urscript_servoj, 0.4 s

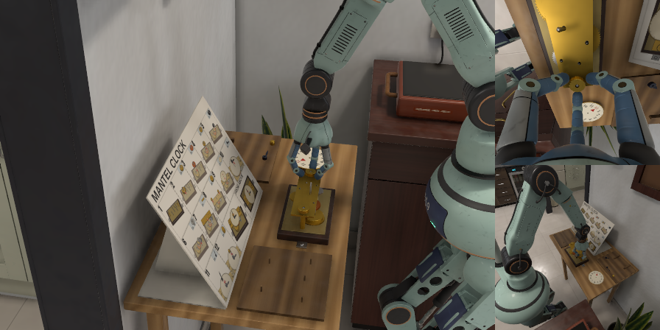R joints 11 19 127 4 26 36, 357 -70 886, 1 0 -100, 64 -77 0, 31, tips 0 -23 146, 20 12 146, -21 12 147. Torso joints 270. Base. Camera 597 1303 1816, -5 -83 -55, -100 6 0
servoj([0.1862, 0.3307, 2.2181, 0.0657, 0.4473, 0.6358])
rq_move(199)
set_thumb([0.000, -0.023, 0.146])
set_index([0.020, 0.012, 0.146])
set_middle([-0.021, 0.012, 0.147])
set_torso([0.270])
set_base([0.000, 0.000, 0.0000])

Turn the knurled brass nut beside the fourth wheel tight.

servoj([0.1823, 0.3294, 2.2204, 0.0527, 0.4436, -0.3104])
set_index([0.020, 0.011, 0.146])
set_middle([-0.021, 0.011, 0.146])
